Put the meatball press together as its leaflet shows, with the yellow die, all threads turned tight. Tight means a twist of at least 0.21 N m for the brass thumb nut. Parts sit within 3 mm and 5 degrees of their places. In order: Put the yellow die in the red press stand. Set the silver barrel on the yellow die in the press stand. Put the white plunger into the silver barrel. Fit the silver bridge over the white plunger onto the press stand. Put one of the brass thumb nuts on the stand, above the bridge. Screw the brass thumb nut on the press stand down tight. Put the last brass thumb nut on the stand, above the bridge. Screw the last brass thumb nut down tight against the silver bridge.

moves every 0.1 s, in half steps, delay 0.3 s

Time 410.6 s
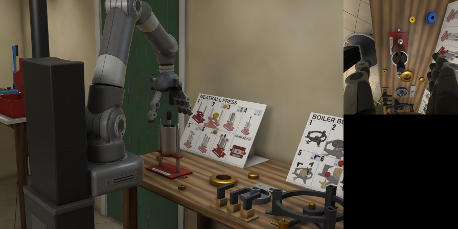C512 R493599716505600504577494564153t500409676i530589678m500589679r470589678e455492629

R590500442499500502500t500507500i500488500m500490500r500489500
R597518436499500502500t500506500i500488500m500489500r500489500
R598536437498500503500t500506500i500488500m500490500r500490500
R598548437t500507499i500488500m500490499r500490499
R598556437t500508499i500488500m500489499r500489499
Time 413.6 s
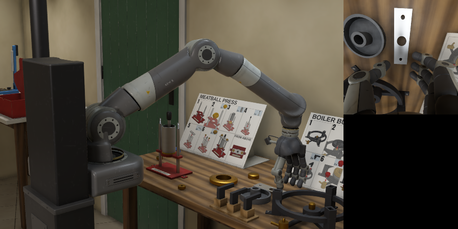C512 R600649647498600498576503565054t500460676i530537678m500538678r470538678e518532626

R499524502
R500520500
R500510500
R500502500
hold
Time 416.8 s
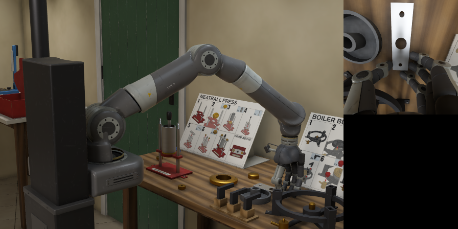C512 R600656647498600498576502565039t500468676i530529678m500530678r470509677e520535626

R496500537500484500500m500496499
R496502544500482500500
R496502544500480500500
R496502547500480500500t500503500
R496502547500480500500
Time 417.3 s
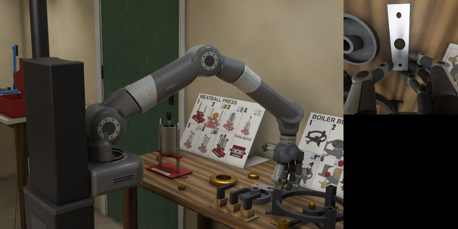C512 R599656654498600498568502573037t500469675i530527678m500529678r470508677e520537629

R495502545502480501500
R494504540502484501500
R497504532500486500500
R498502523500490500500t500502500m500498500
Rt500501500m500500501
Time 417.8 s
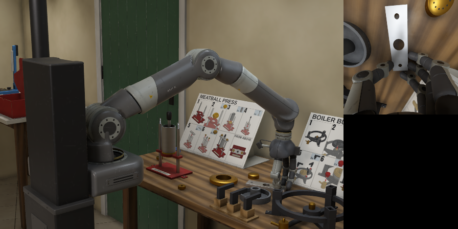C512 R598656666498600498553503585036t500470675i530527678m500529678r470508677e519540633

R499504502t500498500i500502500m500502500r500502500
Rt500497500i500503500m500503500r500503500
Rt500495500i500505500m500504499r500505500
R501502498t500491500i500508500m500508500r500513501
Rt500487500i500508500m500510500r500521501
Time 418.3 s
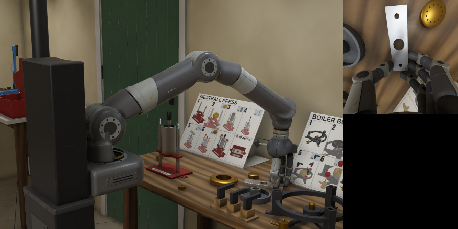C512 R598656670498600497548503588038t500469675i530528678m500530679r470509677e519541635

Rt500493500m500510500r500522501
Rt500499500m500509500r500517501
hold
R500496500
R500488500
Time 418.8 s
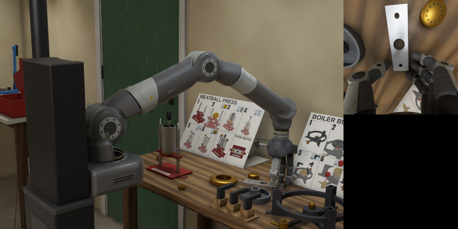C512 R598656670498600498548503587059t500458675i530537678m500540678r470531678e519541635

R500474500m500496500
R500458500m500494500r500501500
R500442500m500494500
R501432498m500496500
R501426498
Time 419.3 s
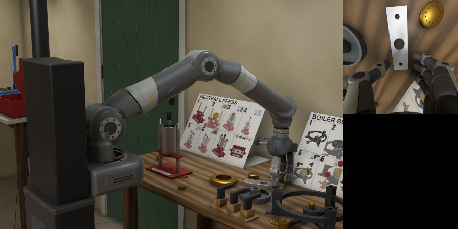C512 R598652670498600498549503587060t500460675i530537678m500543678r470537678e518538634

R500428500
R500436500500500500500
R500448500
R500466500
hold
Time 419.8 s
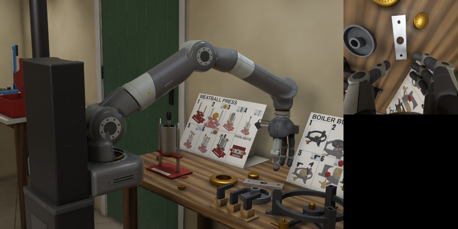C512 R598633670499600498548502587055t500460675i530537678m500538678r470537678e514530632

R500498500
hold
hold
Rt500497502i500505501m500502501r500505501
Rt500485505i500523503m500515504r500520502
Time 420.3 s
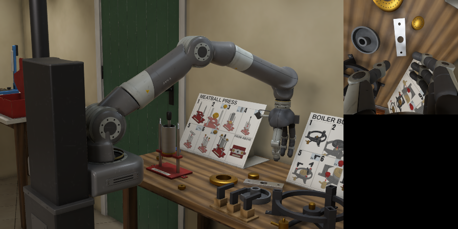C512 R598627670499600498548503587055t500460675i530537678m500538678r470537678e513529632

Rt500466505i500556497m500534504r500554498
Rt500455500i500573484m500545500r500572485
Rt500463497i500555484m500538496r500564477
Rt500478496i500532484r500538479
Rt500487496i500517487r500517488
Rt500491497i500507494
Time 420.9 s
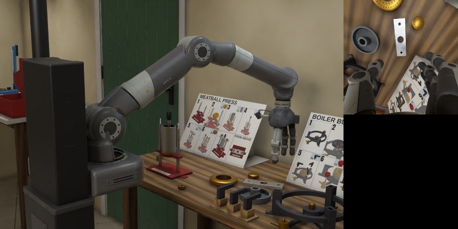C512 R598627670499600498549503587127t500426681i530599674m500576682r470598674e513529632

Rt500495498r500503498
R500494500t500506499i500506494m500492500
R500484500t500512500m500488500
R497474500t500511500m500489500
R496468502t500510499m500490499
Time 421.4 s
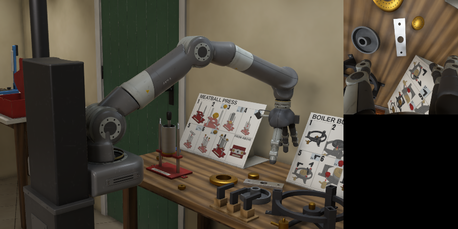C512 R598627670499600498549503587153t500408676i530619662m500590678r470625657e513529632

R489482505501500498500t500508499m500490499
R480512511503500500500t500507500m500489500
R472550515503500500500t500506500m500488500
R467584518504500498500t500507500m500488500
R464598519505500496500t500507500m500488500
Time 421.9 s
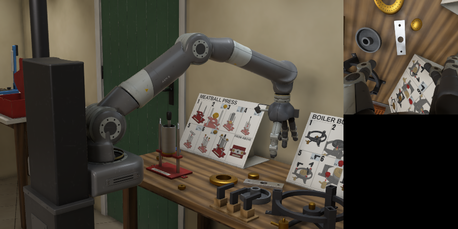C512 R596622670499600499549502587124t500424676i530619662m500571678r470625657e511525631

R466592517t500508500m500488500
R472574515504500498500t500508500m500488500
R480556511t500509499m500488495
R488532506t500509500m500488490
R496512502501500498500t500510500m500493492
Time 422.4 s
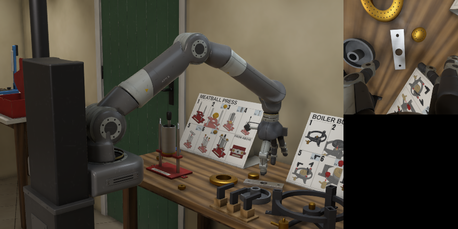C512 R588645675501600502549498587097t500433676i530619662m500553678r470625657e511527634

Rt500510500m500496492
Rt500510500m500497495
R500500500t500511494m500498496
Rt500512489
Rt500509492m500498499
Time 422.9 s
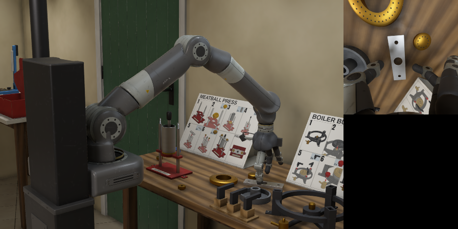C512 R586651676502600503549497587070t500446676i530619662m500539668r470625657e511528635

Rt500507502i500503497m500489497r500498502
R498500499t500500499i500505495m500501500r500500499
R500500497500502500500t500503496m500499500r500500499
R500500497t500508495i500503497m500491497r500498501
R498500496502502501500t500499495i500506494m500503500r500503497
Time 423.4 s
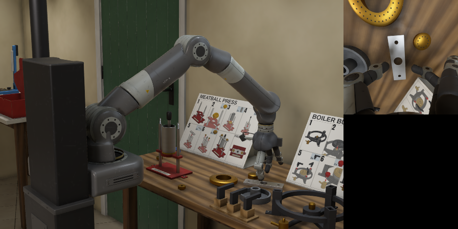C512 R586651676502600503549496587050t500460670i530618662m500532664r470624658e511528635

R498500496t500498497m500505501r500503497
R500500497500502500500r500503497
Rr500503497
Rr500503497
hold
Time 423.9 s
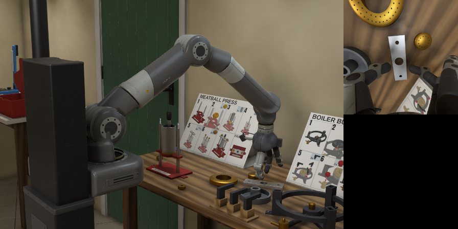C512 R585651676502600504550496586050t500462663i530618662m500535664r470619662e511528634

R501500498
R501504498
R501510498
R500518500r500506495
R498524499
R498528499
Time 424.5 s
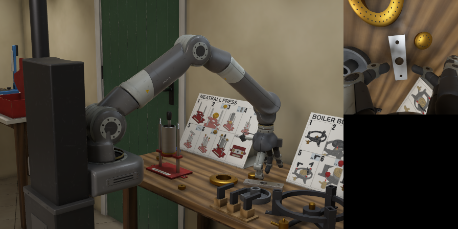C512 R585651675502600503551496586054t500461663i530619662m500537665r470616665e511528634

R501526498r500505496
R500522500r500505496
R500516500r500505496
Rr500504496
hold
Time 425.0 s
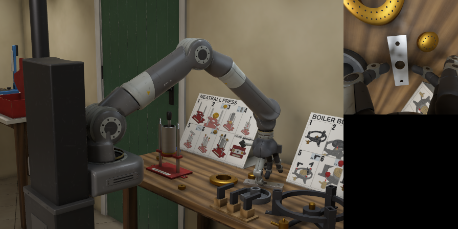C512 R585658675502600503551496586054t500461663i530619662m500537665r470620662e513532635

hold
Rt500505495m500495495
hold
Rt500504496m500496496
Rm500497499
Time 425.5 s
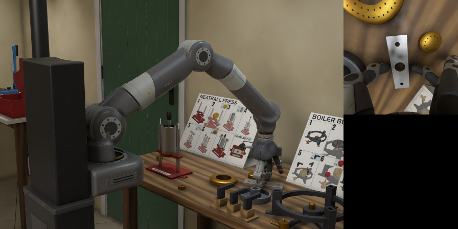C512 R585659675502600503551496586053t500461662i530619662m500537664r470624657e514532635

Rm500495500
Rt500501500
Rt500502501m500495500
Rt500505500m500495500
Rt500501500m500495500
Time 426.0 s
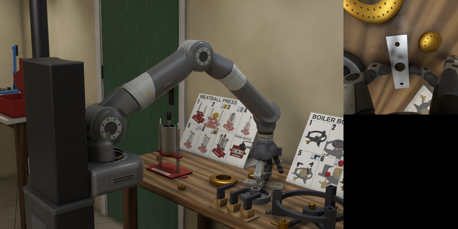C512 R585660675502600503551496586040t500466657i530619662m500529660r470624657e514532635

Rt500504499i500505496m500495498r500499501
Rt500508497i500501499m500488494r500494505
Rt500512495i500497502m500482491r500493506
R500498500i500493506r500492506
R500494500t500513495i500493505m500482491r500492506
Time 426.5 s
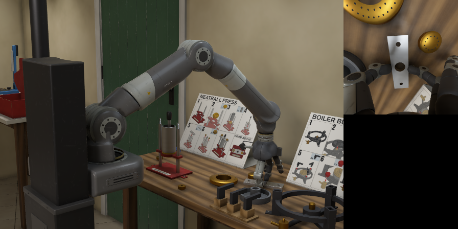C512 R585659675502600503551496586037t500467658i530620661m500527661r470623658e514532635

R500484500i500496503m500482491r500492506
R500468500t500513495i500497502r500492505
R500454500i500495503r500492505
R500444500i500497502r500492505
R500440500i500497502r500492505
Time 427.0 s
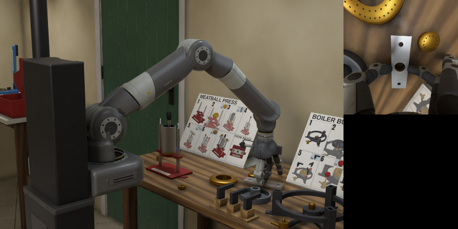C512 R585656675502600503551496586035t500468659i530610669m500526660r470611667e513530635

R500446500i500497502r500492505
R500462500i500498501r500492504
R500482500
hold
Rt500513494i500498501r500497501
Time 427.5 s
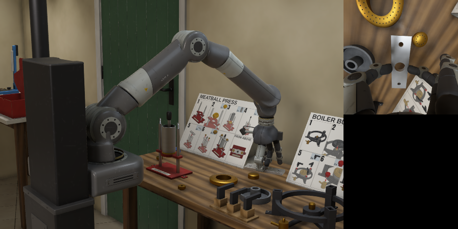C512 R585642675502600504551496586035t500468659i530605672m500526660r470599674e509524633

hold
R496496502i500497502
R484490508
R468478521498504499500
R447464533498506499500
R429452545499508502500i500501499
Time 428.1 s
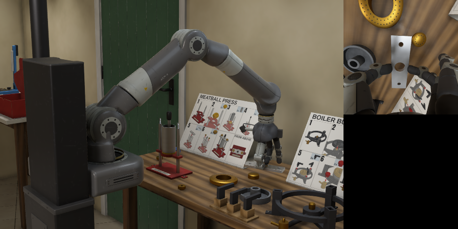C512 R584641676502600503551496586035t500468659i530603673m500526660r470594676e508522633

R417444551499510502500
R411440557499510502500
R408440557499510502500i500498501m500482492
R409440556499512502500
R411440557499512502500
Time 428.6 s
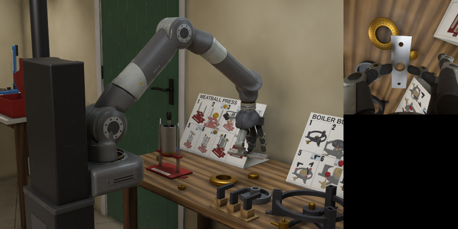C512 R565628688502600502558497582035t500468659i530603673m500526660r470594676e493511636

R411440557499510502500
R411442557499510502500
R409442556499510502500
R410440558499510502500
R411440557500512500500
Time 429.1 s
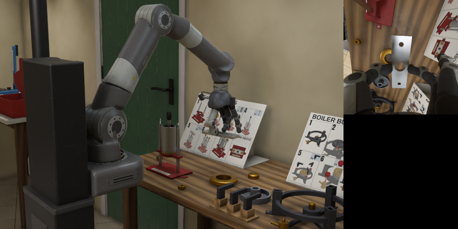C512 R540612704502600502566498575035t500468659i530601674m500527661r470594676e477502637

R412442555500512503500
R416444553500510503500
R424452549499508502500
R437460541500506500500
R455472529500506500500
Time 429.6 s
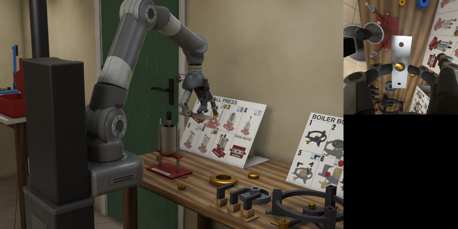C512 R515596719501600501574498567035t500468659i530601674m500527661r470594676e465498638

R474482516
R488494506
hold
hold
hold
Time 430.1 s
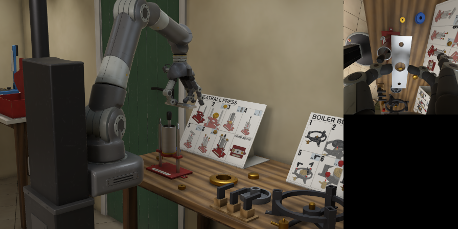C512 R504590726502600501577498564035t500468659i530601674m500527661r470594676e461498639

R493498493
R484498484
R469496471
R458498463503500500500
R458502463
R466510469
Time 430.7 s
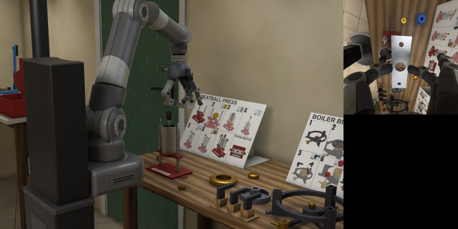C512 R502590724501600501576498564035t500468659i530601674m500527661r470594676e459495636

R480524483
R490534493
R497540498
R501542498
R501538498
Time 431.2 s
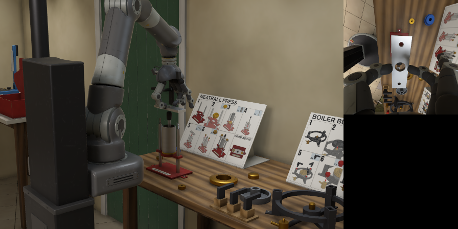C512 R493593717502600503576497564035t500468659i530601674m500527661r470594676e455492629

R500534500
R500530500
R500528500
R498524499
R498518499
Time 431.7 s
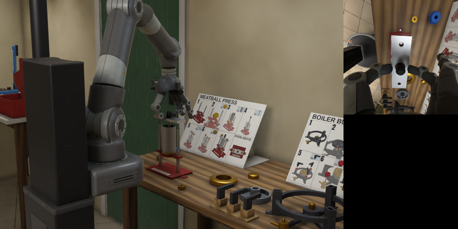C512 R493604716502600502576497564035t500468659i530601674m500527661r470594676e456494633

R500510500
hold
hold
Rt500510496i500499500m500486494
Rt500503498m500495498
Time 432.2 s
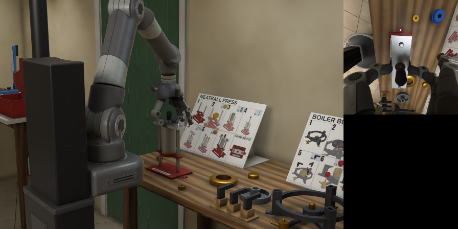C512 R493609716502600502576497564035t500468659i530600675m500527661r470594676e457494634

Rt500499500i500501500m500501500
Rt500497500i500501500m500502500
Rt500496500m500504500
Rt500494500i500505497m500507500r500507497
Rt500497500i500512492r500516491
Ri500513491r500517491
Ri500513491m500501499r500516490
R500492500t500501499i500513490r500514490
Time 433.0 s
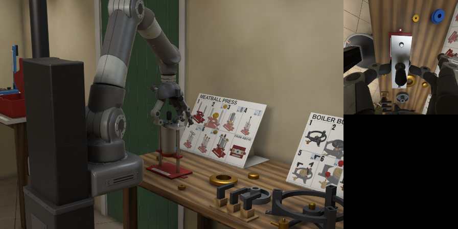C512 R493609716502600502576497564046t500464658i530605672m500532661r470600674e457494634

R500484500i500511492r500512490
R500470500i500507494r500509493
R500462500
R500458500i500501499r500503498
R501460498i500503497
